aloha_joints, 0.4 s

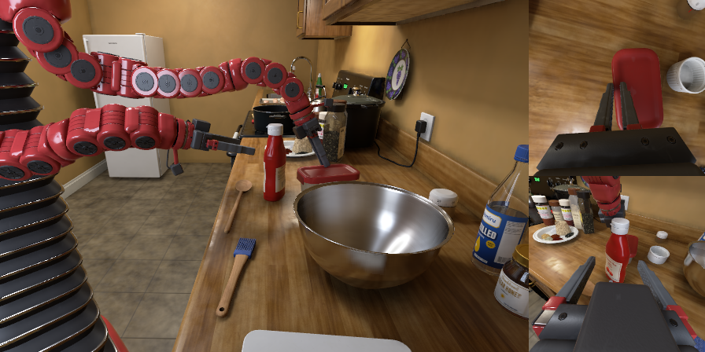R joints -25 13 -23 17 3 -16 -39, 487 474 159, 28 91 -29, 96 -29 0, 80. L joints 75 26 -16 6 -3 -26 -163, 567 721 78, 35 29 -89, 86 -49 18, 11. Torso joints 737. Camera 1067 -11 374, -67 65 -37, 70 72 0
[1.312, 0.456, -0.272, 0.104, -0.058, -0.447, -2.850, 0.14, -0.430, 0.227, -0.405, 0.294, 0.054, -0.287, -0.685, 1.00, 0.737]

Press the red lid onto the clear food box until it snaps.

[1.313, 0.458, -0.270, 0.102, -0.052, -0.446, -2.851, 0.32, -0.430, 0.227, -0.405, 0.294, 0.054, -0.287, -0.684, 1.00, 0.737]
